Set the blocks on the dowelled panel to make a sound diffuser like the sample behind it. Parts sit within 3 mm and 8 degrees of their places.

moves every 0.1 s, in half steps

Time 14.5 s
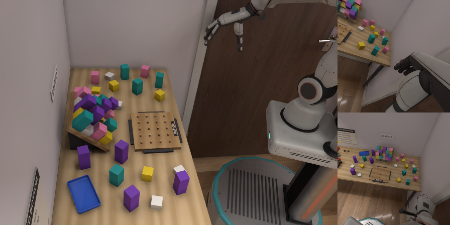C541 R587672570500600500402500521136t521485675i530648677m506649678r482650673l460647646e675578486

hold
hold
Ri501500500m501500500r500485502l500497502
Ri503500500m502500500r501441491l502469509
Rm503500500r502417458l509424494
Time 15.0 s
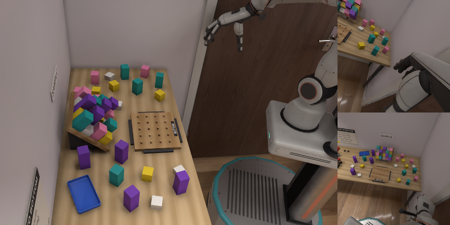C541 R587672570500600500402500521136t521485675i532648677m507649678r483604669l462624654e675578486

Ri502501500r503433425l510415454
Rr502471437l506449436
Ri501500500l501488453
Rl500502483
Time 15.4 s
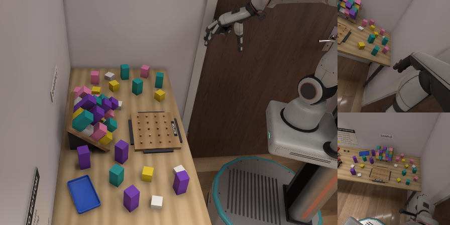C541 R587672570500600500402500521136t521484675i533647677m509649678r485557596l469554590e675578486

Ri500499500r501500497l501502492
R489500490t500506502i500494501m500494500l501501495
R469500477t500511501i500490500m500488500
R469498477t500511501i501494499m500488500
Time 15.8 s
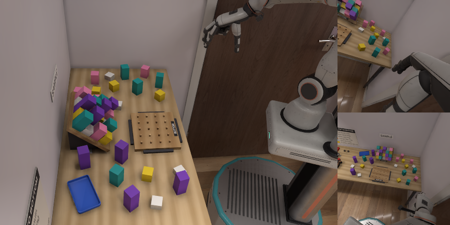C541 R583672567500600500402500521123t522493677i533636680m509640678r486557594l470556585e675578486

R484498488t500511500m500488500
Rt500511500i500494499m500488500
Rt500512500i500490500m500488500
Rt500511500i500490500m500488500
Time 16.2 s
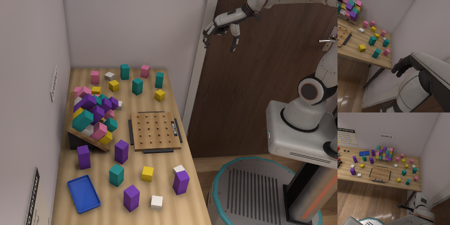C541 R582672566500600500402500521097t522507677i534627678m509625678r486557594l470556585e676578486

Rt500511500i500489500m500488500
Rt500510500i500490500m500488500 B502502500
Rt500509500i500489500m500488500 B508509500
Rt500509500i500489500m500488500 B517519500
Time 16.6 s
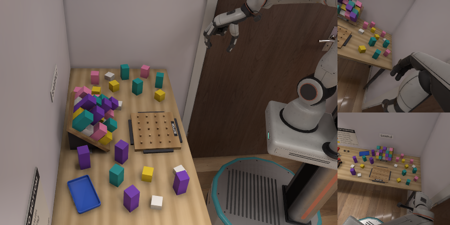C541 R580672565499600500402499521070t522520677i534613678m509608678r486557594l470556585e674578485

Rt500509500i500488500m500490500 B526529500
Rt500509500i500489500m500495500 B533537500
Rt500509500i500494500m500497500 B538542500
Rt500502499i500497499m500497499r499500499 B541545500
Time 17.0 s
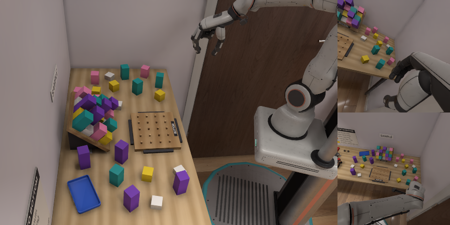C541 R561672551499600500402499521049t522531677i534601678m509601678r486557594l470556585e657578473

Rt501511497i499492498m500493498r499501497l500500497 B540545500
Rt500499500i500499500m501500500r500501500l501500500 B538543500
Rt500507500i500497500m500498500r500501499l500500499 B535539500
Rt499497501i500504501m500504501r500500502l500500501 B529532499
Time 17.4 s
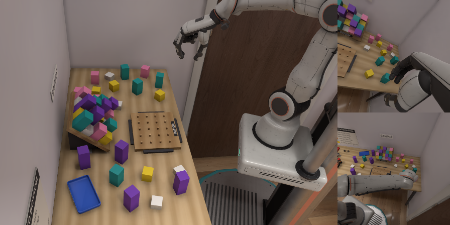C541 R541672537500600500402500521040t522536676i533597678m509597677r486558593l470556584e637578458

B522524499
B513514500
hold
hold
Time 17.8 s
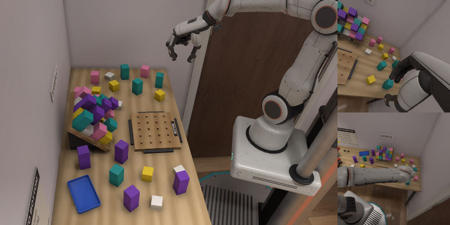C541 R536672533500600500402500521046t521533676i533600678m509600678r486557594l469556584e629578452

hold
hold
hold
R481508505502502499500
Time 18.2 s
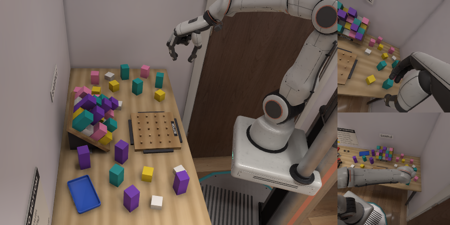C541 R536672533500600500402500521046t521533676i533600678m509600678r486557594l469556584e629578453

R457516511502504499500
R434524515504506499500
R418530519506506500500
R408534522507506502500
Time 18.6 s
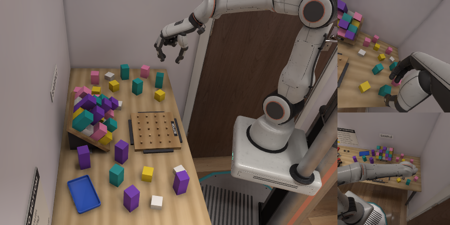C541 R520678537501600503403500525047t521533676i533600678m509600678r486557594l469556584e622578461

R407534522507508502500
R407534522509508502500
R405534523509508502500
R405534523509508502500
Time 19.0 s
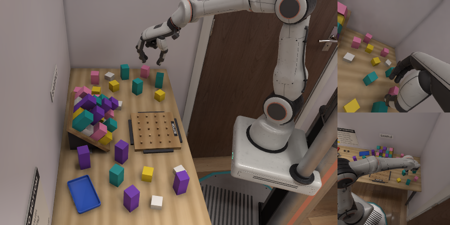C541 R500686543503600507405500531047t521533676i533600678m509600678r486557594l469556584e608581472

R407534522509508502500
R407532522507508502500
R407532522507508504500
R405534523509508504500
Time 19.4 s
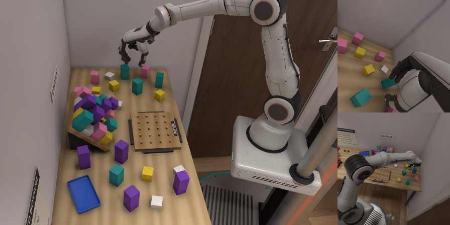C541 R479694548504599511407499537047t521533676i533600678m509600678r486557594l469556584e591588481

R407534522509508502500
R408536522509508502500
R412542521509508502500
R420550519507506502500
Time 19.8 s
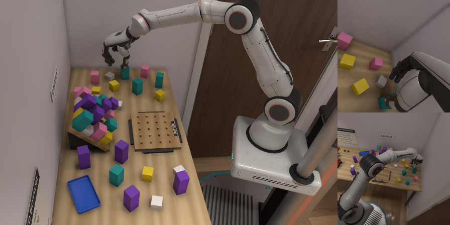C541 R460703553506599514410499543047t521533676i533600678m509600678r486557594l469556584e575600487

R432552518507506502500
R458548513
R481538505
R496518501
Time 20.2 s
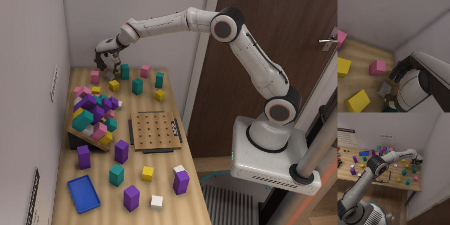C541 R451713555506599516411498545047t521533676i533600678m509600678r486557594l469556584e565611490

hold
hold
hold
hold
R502496499
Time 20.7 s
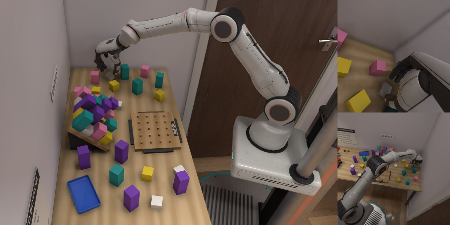C541 R451713555505598517410497544047t521533676i533600678m509600678r486557594l469556584e565611490

R502494501
hold
hold
hold
R501512498
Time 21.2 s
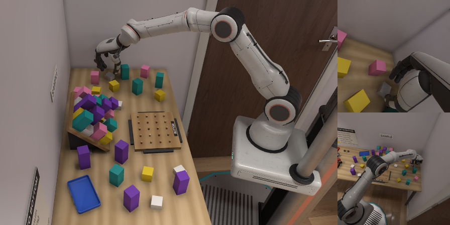C541 R452712555505598517410497544047t521533676i533600678m509600678r486557594l469556584e565611490

R503526497
R503530497
R503522497t500502500i500497500m500498500
R501516498t500505500i500495500m500495500
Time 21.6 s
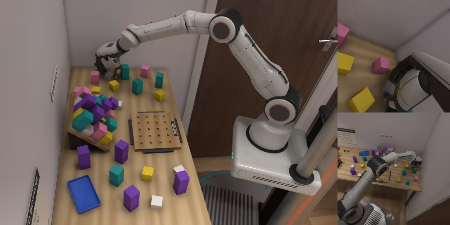C541 R452718555505598517410497544046t521533676i533600678m509600678r486557594l469556584e564612490

R502508499i500495500
R502502499t500504500i500495500m500495500
Rt500503500i500495500m500495500
Rt500503500i500495500m500495500
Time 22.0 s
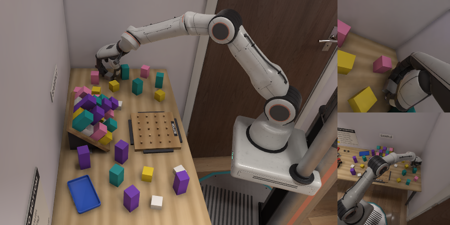C541 R452720555505598517410497544034t521538676i533593678m509594678r486557594l469556584e564613490

Rt500499500i500499500m501500500
Rt501511497i500495498m500496498r500500498l501500499
Rt502524493i499489496m499490496r500500496l501500496
Rt503533490i498484495m499485494r500500496
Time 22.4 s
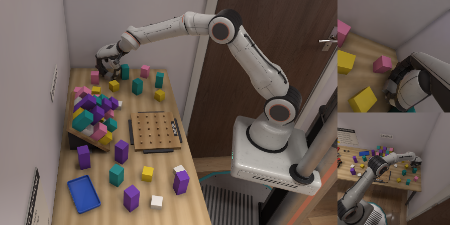C541 R452720555505598517410497544031t521539676i534591678m509592677r486557592l470556583e564613490

R502494499t503531490r500500496l501501496
R502488499t503531490i498484495m499485494r500500496l501501496
R503470497500502500500r500501496
R506454490500504500500r500501496l500501497
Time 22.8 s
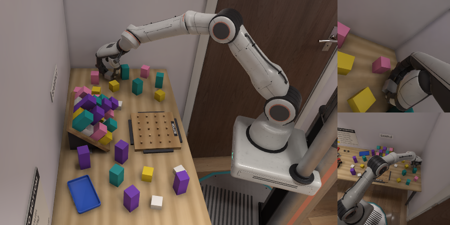C541 R452717555505598517411497545030t521540676i534591678m509592677r486557587l470557578e564612490

R517444469500510500500r500501496l500501497
R530444447500518500500
R539458426502524499500r499501496l500501497
R545474412501530498500
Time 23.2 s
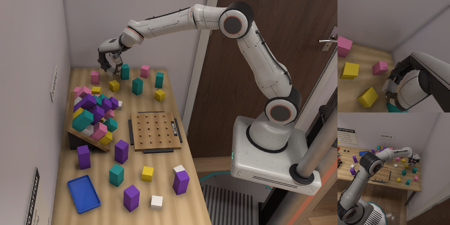C541 R457706544506598516417496555030t521540676i534591678m509592677r486558582l470558574e570602482

R548490405499532498500
R548494405499532498500r500502499l500501499
R550498405501534496500
R550498405501534496500
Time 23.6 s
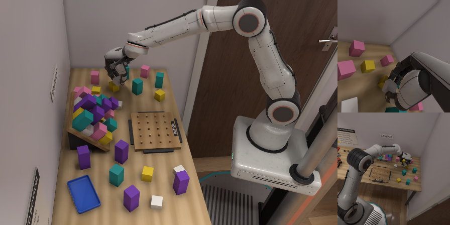C541 R468705524510598514433496574030t521540676i534591678m509592677r486560580l469560572e576594470

R552498404499532496500r499502499
R550498406499532496500
R550498406499532496500
R550500405499532496500
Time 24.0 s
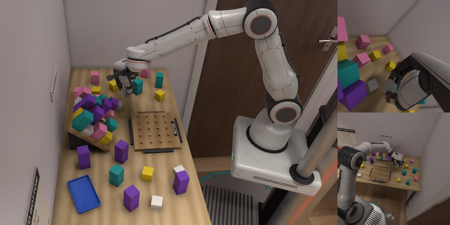C541 R479704503513598512453496588030t521540676i534591678m509592677r485561579l469560572e580591461

R550500406497532497500
R550502406497532497500
R548510413499532496500
R542520421499528496500
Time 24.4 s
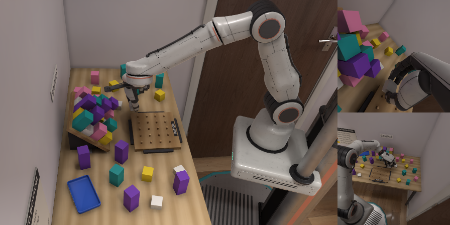C541 R489705483515599508476496597030t521540676i534591678m509592677r485561579l469560572e581590454

R530528447497518497500
R518530473497510497500
R508520490
hold
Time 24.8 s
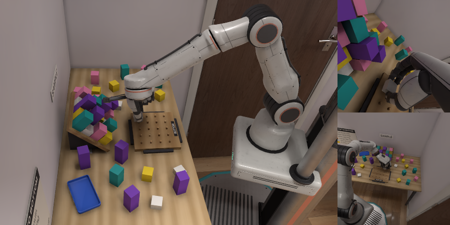C541 R493711475517598506485497599030t521540676i534591678m509592677r485561579l469560572e578592451

R502498499
hold
R504500501
R508504500
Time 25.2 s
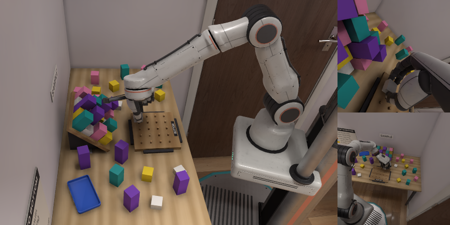C541 R494711475518598506485497599030t521540676i534591678m509592677r485561579l469560572e578592451

R510510497498500499500
R508512498
R504512501500500500500t503524493i498487496m500489496
R502512501t501508498i499496499m500496499
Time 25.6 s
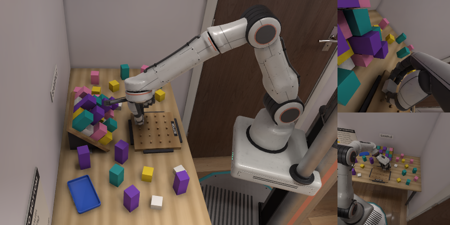C541 R494714475518598505485498599030t522540676i534591678m509592677r485561579l469560572e578592451

R502512499t500499500i500501500m499500500
R504508499t500501500i501500500m499500500
Rt500501500i500499500
R502498501
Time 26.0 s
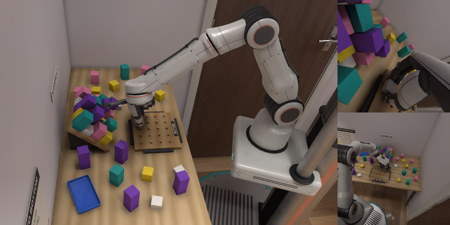C541 R495716474518598505485498599034t521538676i534593678m508593678r485561579l469560572e577593450

Rt500502500
Rt500499499i500502499m501502499
Rt500498499i500504499m501504499
hold
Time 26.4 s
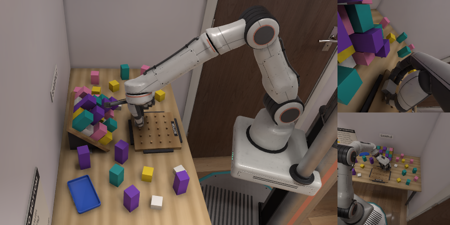C541 R495716474518598505485498599038t521537675i534595677m509596677r485561579l469560572e577593450

Rr501500501l499500501
R502494501t500496501i500504501m500503501r501498503l500498503
R502476501r501496505l500498504
R505456497t500496501r501496506l501497507
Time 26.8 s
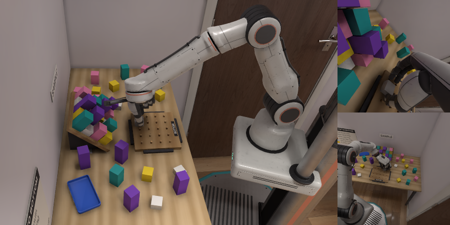C541 R495713474518598505485498599045t521533676i534599678m509599678r487558584l468558576e578592451

R517450479499496504500t500499500m500501500r499499508l501500505
R533454459498492509500m500501500r499500506l501501504
R550464439499488511500r499501505l501500502
R560474422497484513500r500500503l500500502
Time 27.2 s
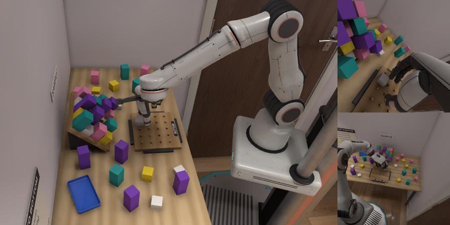C541 R502704464511599505478497597046t521533676i534600678m509600678r486557591l469557581e590585449

R565484417497482513500r500500503l500499502
R567488417495482514500
R567490415493482514500l501499501
R567490415493482512500l501499501
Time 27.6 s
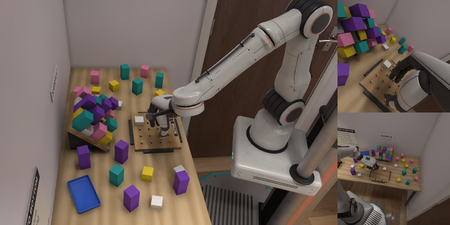C541 R516701445498600504464496593046t521533676i534600678m509600678r486557594l469556583e608580449

R567490417493482512500
R567490417491482513500l501499501
R565494417490482511500
R564498419490482511500
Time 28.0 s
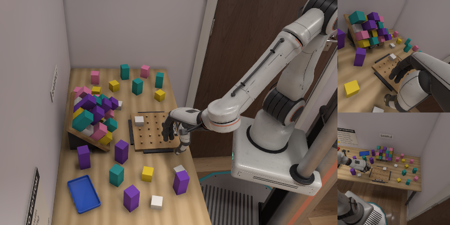C541 R530700426487599498453495588046t521533676i534600678m509600678r486557594l470555584e621578453

R554506430492484508500
R540516448493488504500
R522536472494494502500
R506550492
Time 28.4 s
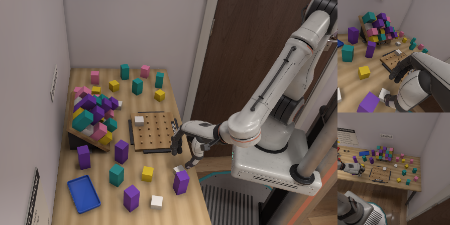C541 R537705416483598494447496585046t521533676i534600678m509600678r486557594l470555584e623578454

R500552500
R501544502
R501522502
R501504502
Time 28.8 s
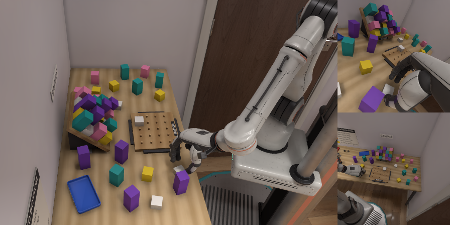C541 R537713416483598494447497585046t521533676i534600678m509600678r486557594l470555584e618578448

hold
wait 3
R499500502
hold
hold
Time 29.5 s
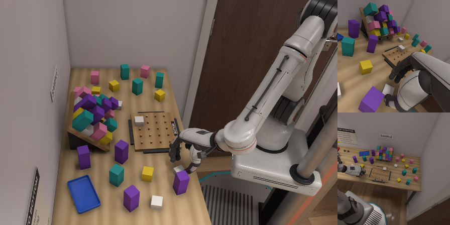C541 R537713416484598493447497585046t521533676i534600678m509600678r486557594l470555584e618578448

hold
R502514499
R504526499
R502530499
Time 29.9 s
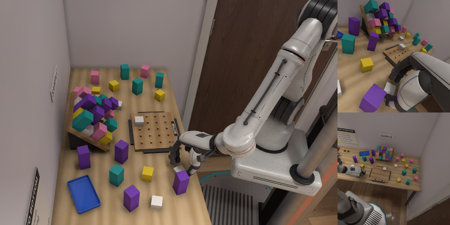C541 R537717416483598494447497585046t521533676i534600678m509600678r486557594l470555584e616579446

R502524501t500502500i500497500m500497500
R502516501t500504500i500495500m500495500
R501508502i500495500m500495500
Rt500503500i500495500m500495500
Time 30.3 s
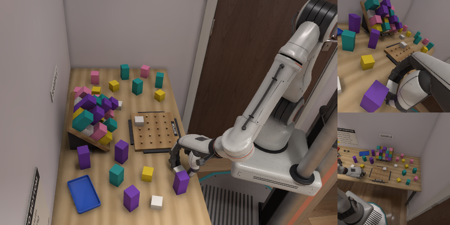C541 R537720416483598493447497585037t521536676i534595678m509595678r486557594l470555584e614579443

Rt500503500i500495500m500495500
Ri500494500m500495500
Rt500499500i500499500m500499500
Rt501512498i499495498m500496498r500500498l500500499
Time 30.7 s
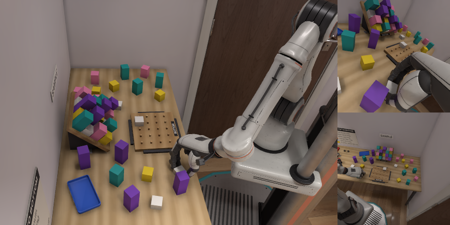C541 R537720416483598493447497585034t521536676i534591678m509592678r486557594l470555584e614579443

Rt502525493i498489496m499490495r500500496l501500496
Rt503534490i497485495m499486494r500500496
R501496502t503532490r500500496l501501496
R501490502t503532490i498483495m499485494r500500496l501501496
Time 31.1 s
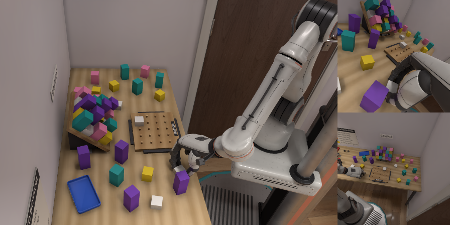C541 R537720416483598493447497585030t521539676i533591678m509591677r486557589l470556579e614579443

R501472502r500500496
R501452502r500501496l500501497
R501434502r500501496l500501497
R497426503
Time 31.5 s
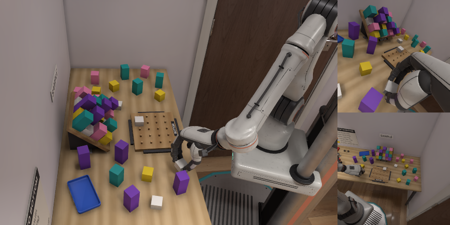C541 R537708416483598493447497585030t521539676i534590678m508590677r486558584l470557575e620578450

R479430514500490500500r500501496l500501497
R460442529500480500500
R447454543500472500500
R445462549500466500500r499502499l500501499
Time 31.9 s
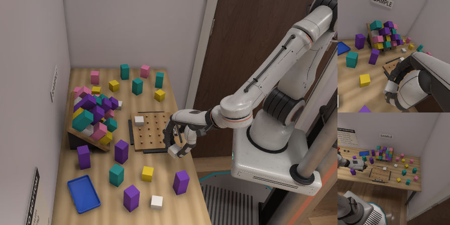C541 R528696422486598490433498574030t521539676i534590678m508590677r486558581l469558573e629578459

R449470552501464502500
R456474553501464502500
R461474558501464502500m500486495r500502499
R469474557501466504500
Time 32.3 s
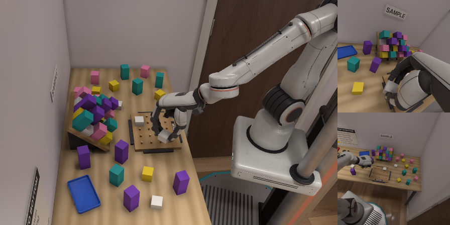C541 R518691434489599486415498553030t521539676i534590678m509591677r486561580l469559572e639578462

R481478553501470504500
R487482547501474502500
R490482542501476502500
R495484538499480502500
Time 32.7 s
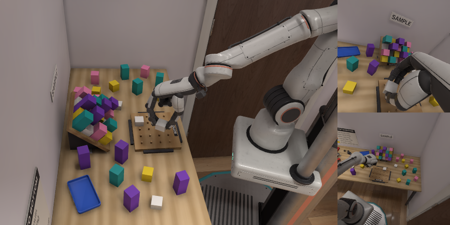C541 R516687443492598484406497535030t521539676i534590678m509591678r486561579l469559572e645579460

R501486535501482502500
R502488532501484502500
R500486531501484502500
R502486532500484500500
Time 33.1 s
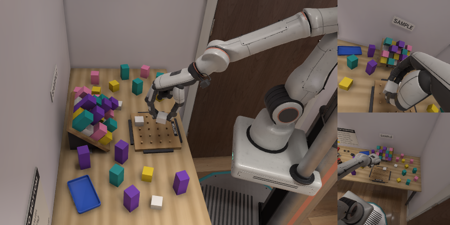C541 R516684450493598483403496523030t521539676i534590678m509591678r486561579l469559572e647580457

R507488533500482500500
R507488533500482500500
R507488533500484500500
R511492536500480500500
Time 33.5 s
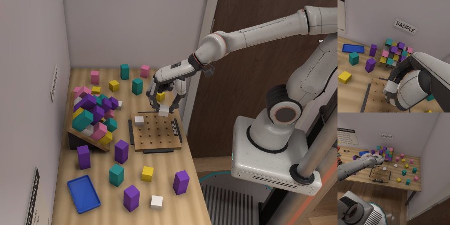C541 R517682457495598482401497510030t521539676i534590678m509591678r486561579l469559572e647580453

R517496541500478500500
R520496546500476500500
R523510548501476502500
R525530549501476502500
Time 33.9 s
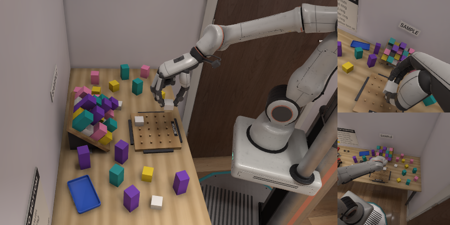C541 R522683467497598482400495492030t521539676i534590678m509591678r486561579l469559572e644579450

R520560536500482500500
R511584518501490498500
R505596505501496498500
R502594501
